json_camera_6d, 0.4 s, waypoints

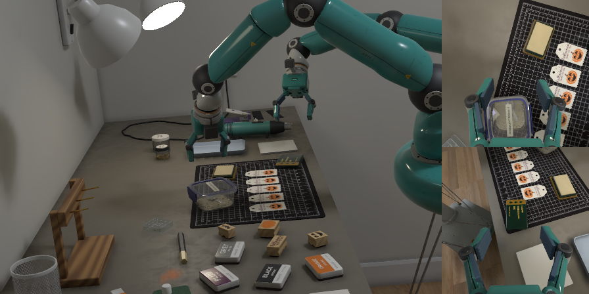R 203 -85 2070, -12 88 -46, -96 1 27, 81. L -34 17 1830, -2 73 68, 97 -15 19, 71. Camera 1383, -9 -96 -28
{"right": {"position": [0.203, -0.085, 2.070], "rotation": [-0.242, -0.480, -0.843, -0.963, 0.012, 0.270], "gripper": 0.081}, "left": {"position": [-0.034, 0.017, 1.830], "rotation": [-0.237, -0.666, 0.708, 0.971, -0.146, 0.187], "gripper": 0.071}}

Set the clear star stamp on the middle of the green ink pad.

{"right": {"position": [0.202, -0.090, 2.071], "rotation": [-0.242, -0.481, -0.843, -0.963, 0.013, 0.269], "gripper": 0.081}, "left": {"position": [-0.068, 0.051, 1.722], "rotation": [-0.486, -0.613, 0.623, 0.860, -0.209, 0.466], "gripper": 0.071}}
